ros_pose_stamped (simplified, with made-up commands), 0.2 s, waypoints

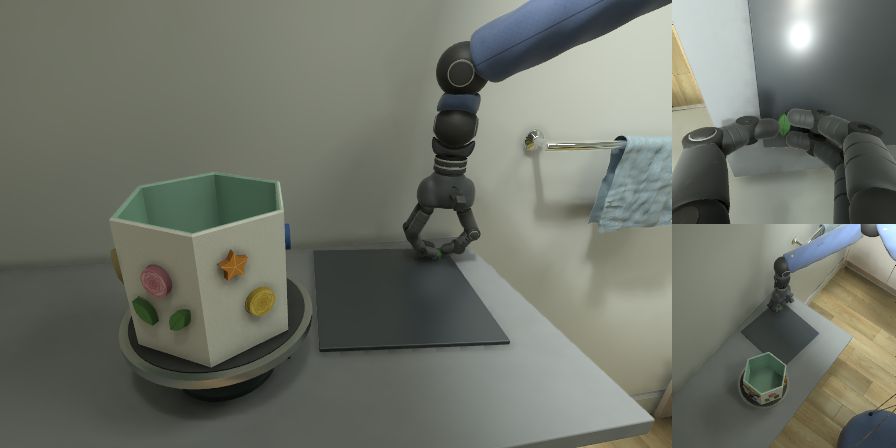R 831 -443 18, 0 0 -100, 54 84 0, 7, tips 0 -17 158, 15 13 160, -15 14 160. Camera 346 129 408, 76 -50 -42, -54 -84 2
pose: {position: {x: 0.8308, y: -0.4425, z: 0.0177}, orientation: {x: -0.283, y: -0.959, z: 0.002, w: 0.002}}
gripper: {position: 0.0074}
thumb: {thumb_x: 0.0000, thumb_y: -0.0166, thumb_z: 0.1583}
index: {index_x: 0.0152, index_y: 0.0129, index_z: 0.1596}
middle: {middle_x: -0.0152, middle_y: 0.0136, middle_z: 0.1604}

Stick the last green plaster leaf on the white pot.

pose: {position: {x: 0.8310, y: -0.4423, z: 0.0291}, orientation: {x: -0.285, y: -0.959, z: -0.001, w: 0.002}}
gripper: {position: 0.0000}
thumb: {thumb_x: 0.0000, thumb_y: -0.0130, thumb_z: 0.1563}
index: {index_x: 0.0152, index_y: 0.0103, index_z: 0.1583}
middle: {middle_x: -0.0152, middle_y: 0.0092, middle_z: 0.1581}
